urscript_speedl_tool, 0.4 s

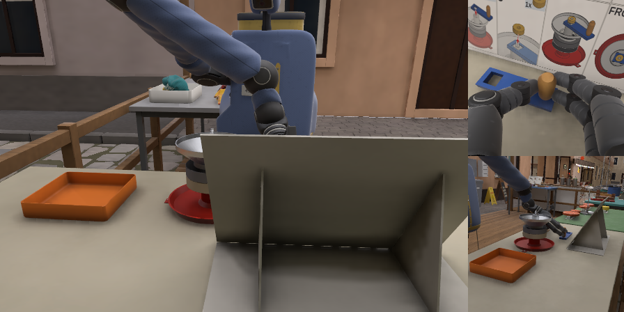R 136 333 646, 17 56 -81, -98 0 -21, 18, tips 0 -21 175, 15 19 176, -15 20 177. Base. Camera 1185, 0 32 95, 100 0 0

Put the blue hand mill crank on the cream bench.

speedl(in_tool([-0.003, 0.001, 0.002, 0.00, 0.00, 0.00]), a=5)
rq_move(251)
set_thumb([0.000, 0.000, 0.000])
set_index([0.000, 0.000, 0.000])
set_middle([0.000, 0.000, 0.000])
set_base([0.000, 0.000, 0.000])
